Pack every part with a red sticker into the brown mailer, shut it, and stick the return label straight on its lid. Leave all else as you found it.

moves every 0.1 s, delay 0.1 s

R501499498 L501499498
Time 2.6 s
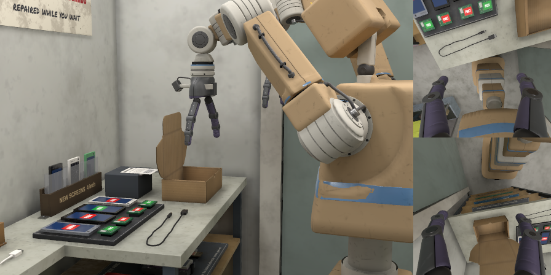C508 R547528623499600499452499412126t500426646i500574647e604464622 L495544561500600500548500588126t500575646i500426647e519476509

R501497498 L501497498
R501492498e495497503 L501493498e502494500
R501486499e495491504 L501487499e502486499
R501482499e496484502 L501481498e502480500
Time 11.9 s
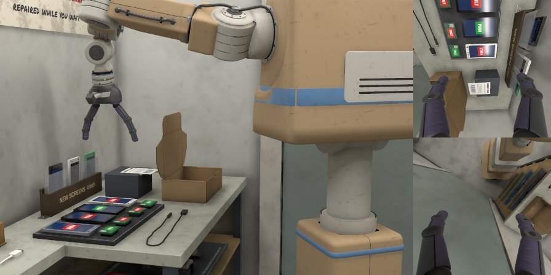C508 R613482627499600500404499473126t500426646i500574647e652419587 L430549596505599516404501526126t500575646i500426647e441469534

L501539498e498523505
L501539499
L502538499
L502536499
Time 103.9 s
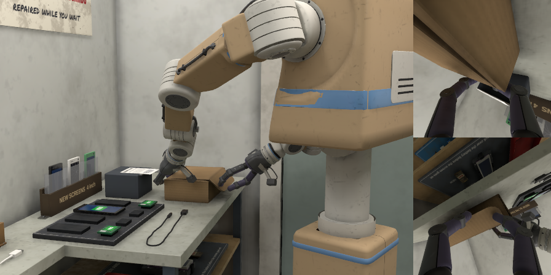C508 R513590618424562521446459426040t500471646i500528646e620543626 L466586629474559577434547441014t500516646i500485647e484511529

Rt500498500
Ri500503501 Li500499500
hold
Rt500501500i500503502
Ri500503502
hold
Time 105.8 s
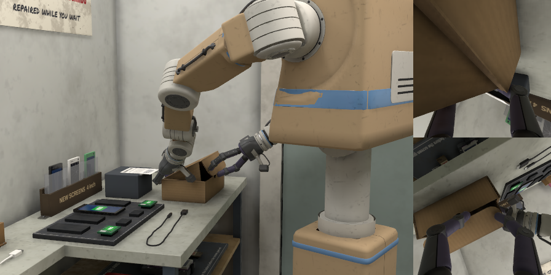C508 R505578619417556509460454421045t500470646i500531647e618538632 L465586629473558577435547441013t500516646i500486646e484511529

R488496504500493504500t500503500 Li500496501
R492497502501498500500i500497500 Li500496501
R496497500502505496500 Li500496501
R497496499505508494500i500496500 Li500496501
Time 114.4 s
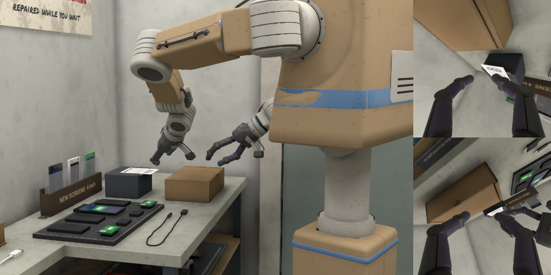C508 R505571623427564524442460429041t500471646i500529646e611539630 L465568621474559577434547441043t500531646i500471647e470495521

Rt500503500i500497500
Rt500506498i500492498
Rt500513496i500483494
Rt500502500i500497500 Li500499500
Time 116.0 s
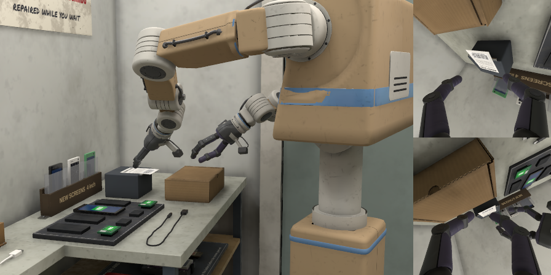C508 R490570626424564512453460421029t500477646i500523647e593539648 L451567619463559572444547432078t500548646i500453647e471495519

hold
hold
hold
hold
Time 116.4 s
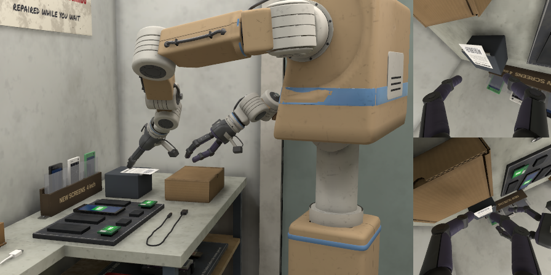C508 R487569625423564510456460419029t500477646i500523647e589539652 L449566616460558571446548430078t500548646i500453647e471494518

hold
hold
hold
hold
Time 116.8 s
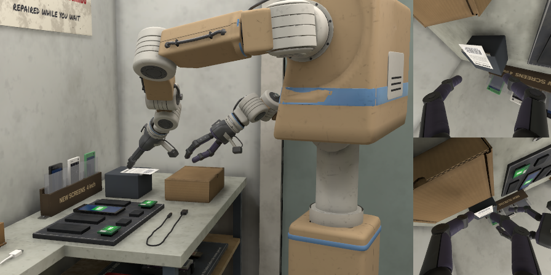C508 R487569626424564510456460420029t500477646i500523647e589539652 L448566617460559570446547430078t500548646i500453647e472495519

L501498498
hold
L502499498501499497500
L505498497502498493500
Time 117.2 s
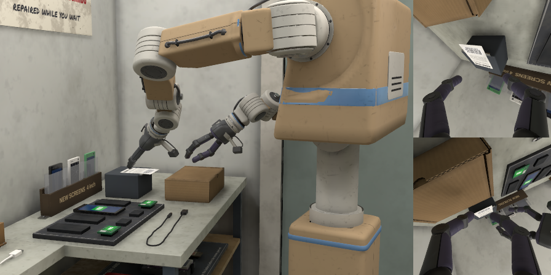C508 R487569626424564510456460420029t500477646i500523647e589539652 L449566617460559571446547430078t500548646i500453647e471495518

L508498495502496489500
L510498494503495487500
L512498493504494485500
L512498493504494483500
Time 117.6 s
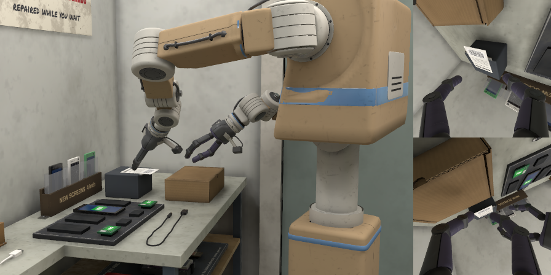C508 R487569626424564510456460420029t500477646i500523647e589539652 L451566616464561570456555429078t500548646i500453647e470495516

L512498493503494482500
L512498493503494483500
R498498500497502499500 L513498492504493483500
R495498501494504499500 L512499492504493483500
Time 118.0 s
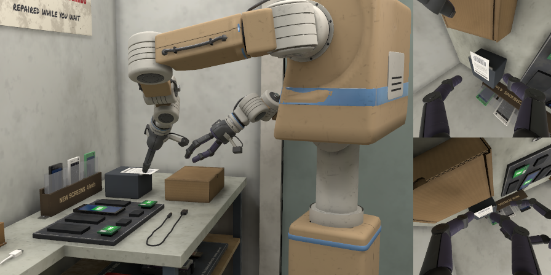C508 R487569626424564510456460420029t500477646i500523647e589539652 L457566613475566571480568430078t500548646i500453647e469497511

R490498501490506498500 L512499493504494482500e498505492
R487498503487508497500 L512499493504494482500e498504491
R486497503486509496500 L512499493504494483500
R486497504485510496500 L513499492504494483500
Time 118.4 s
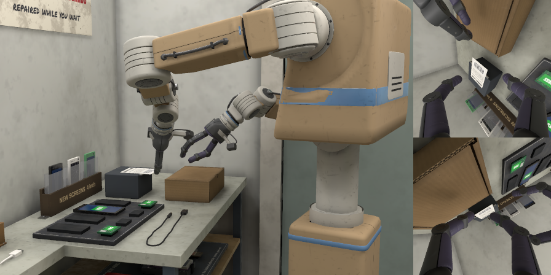C508 R483569627426567507449451430029t500477646i500523647e585541648 L462566610484567573506574433078t500548646i500453647e468499506

R485497504484511496500 L512498492504494483500
R485497504484511496500 L512499493504494483500
R485497504484510497500 L512499493504494483500
R485498504485510497500 L513498493504494483500
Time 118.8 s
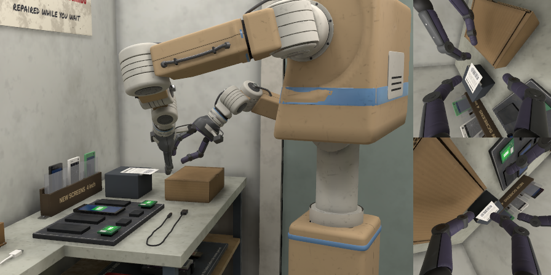C508 R477569629431572502436440452029t500477646i500523647e576541641 L467566608494565576531573439078t500548646i500453647e467503501

R485497505485510496500 L513499493504494483500
R486497504485510496500 L512499493504494483500
R486497504484510497500 L513499493504494483500
R486497505485510497500 L513499493503494483500
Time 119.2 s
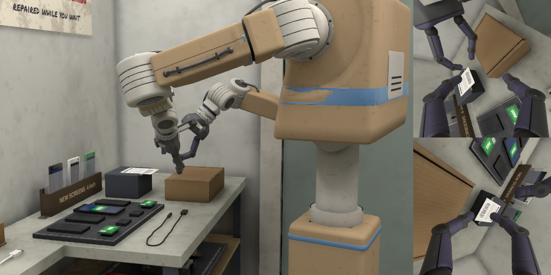C508 R470569630435575495427435477029t500477646i500523647e567538637 L472566605503561579554566448078t500548646i500453647e468508495

R486497505485510496500 L513499494504494483500e502509490
R486497505484511496500 L513499494504493483500
R487499505485510497500 L513499493504493483500
R487500505487509498500 L513499493504494483500
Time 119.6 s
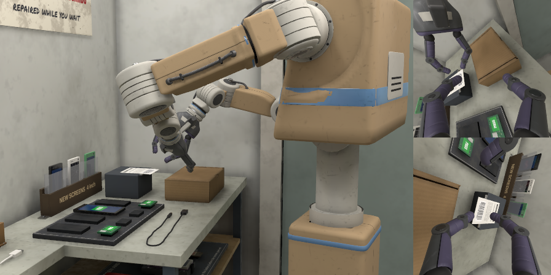C508 R463569632437577487422437504029t500477646i500523647e560533636 L478566602510555583574552457078t500548646i500453647e469513490

R490507504491507498500 L513499493504494483500
R494514502495504499500 L513499493504494483500
R498512502 L512499494504494484500
L511499495504495486500
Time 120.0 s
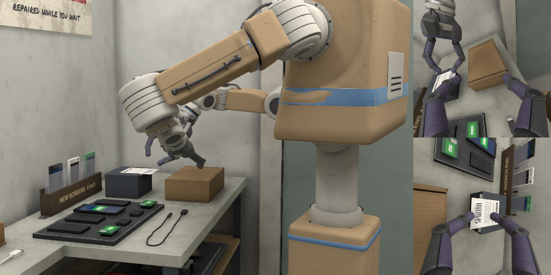C508 R459571634438576482421441520029t500477646i500523647e556529635 L482566600514548587587535466078t500548646i500453647e471518484

L510499495503495488500
L508499496502497491500
L505499498501498495500
hold
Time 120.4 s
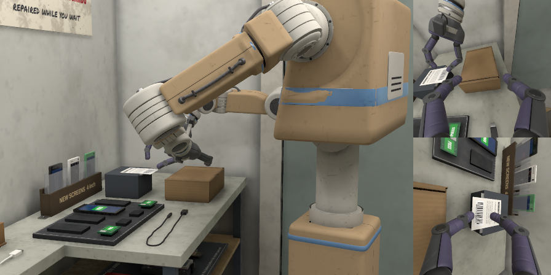C508 R458574634438576481422441521029t500477646i500523647e556529635 L487566598517540590595517475078t500548646i500453647e474523480

hold
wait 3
R502498499 L501499501
hold
hold
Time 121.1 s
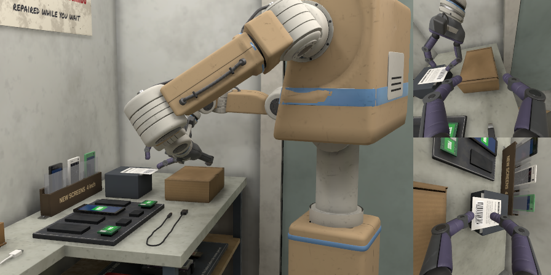C508 R458574634438576482422441521029t500477646i500523647e556530635 L487566598516539590596516476078t500548646i500453647e474523480

L502498500
hold
R501500499
R500507500
R500512500
R499511501
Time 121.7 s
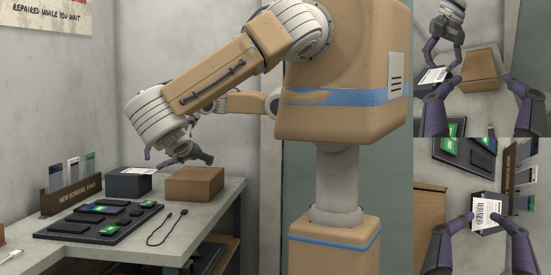C508 R458575634438576481422441521029t500477646i500523647e556530635 L487566598516539590596516476078t500548646i500453647e474523480

R497509501
R494505502
R493503502
R492500503
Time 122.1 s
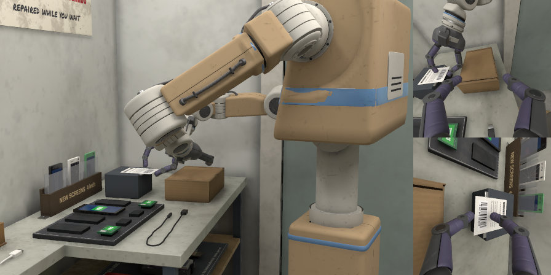C508 R456580634438576481422442521029t500477646i500523647e555528635 L487566598516539590596516476078t500548646i500453647e474523480

R493499502
hold
R501498500
hold
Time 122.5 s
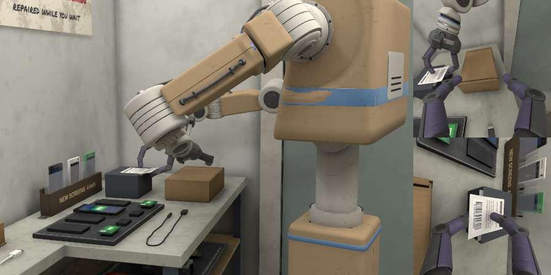C508 R452581635438576481422442521029t500477646i500523647e551523635 L487566598516539590596516476078t500548646i500453647e474523480

hold
hold
R503497499t500503500i500496500
R505496499t500505500i500495500
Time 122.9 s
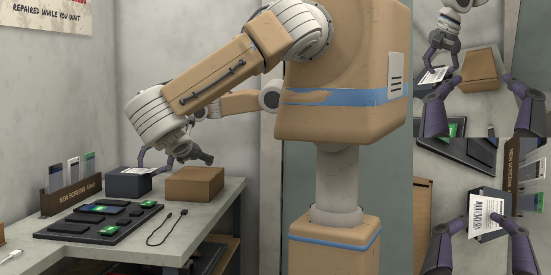C508 R452581635438576481422441521029t500477646i500523647e551524635 L487566598516539590596516476078t500548646i500453647e474523480

R506495498i500495500
R506494498t500505500i500495500
R505494498t500505500i500495500
R505495499t500505500i500495500
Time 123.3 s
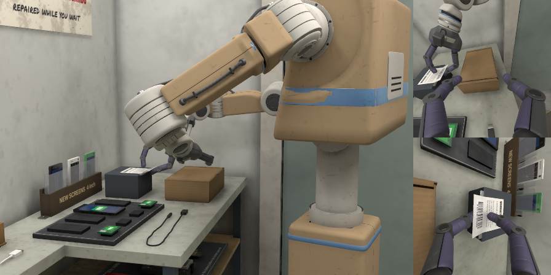C508 R454579635438576482422441521017t500483646i500517647e553526635 L487566598516539590596516476078t500548646i500453647e474523480

R504496499t500505500i500495500
Rt500505500i500495500
R503498499t500505500i500495500
R503498499500500501500t500505500i500495500
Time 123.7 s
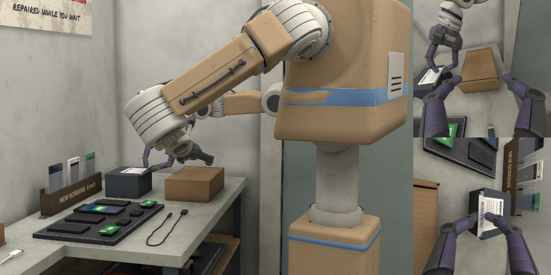C508 R455578635438576481422441521005t500490646i500511647e554527635 L487566598516539590596516476078t500548646i500453647e474523480

R504496499501500504500t500505500i500495500
R505494498502500508500t500501499i500498499
R507492498503500513500t500504497i500492496
R509489497504500516500t500508496i500486493
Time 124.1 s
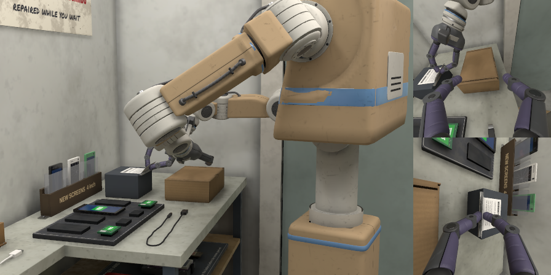C508 R455577635434573483425437520000t500493646i500508647e557531635 L487566598516539590596516476078t500548646i500453647e474523480

R510487497504500518500t500510495i500485492
R511485497504500518500i500486493
R512479497504500518500t500509496
R516474498504500517500
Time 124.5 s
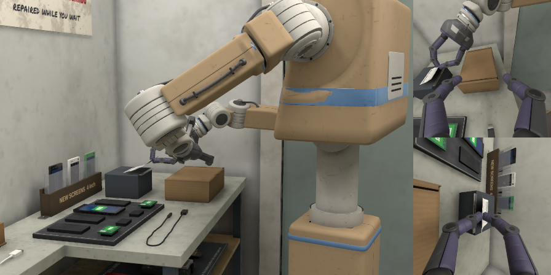C508 R459571634416553487445418515000t500494645i500506646e571542634 L487566598516539590596516476078t500548646i500453647e474523480

R528479500503500513500
R541487504502500508500
R549494506
R553498507
